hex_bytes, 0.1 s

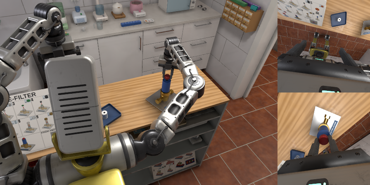R 170 736 922, 0 100 0, 97 0 -24, 31. L -273 468 617, 0 100 0, 94 0 35, 110. Base. Camera 931, 1 68 73, 100 -1 0

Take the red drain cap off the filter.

7F57F37D9800800800FF4800800800800800800000800800800
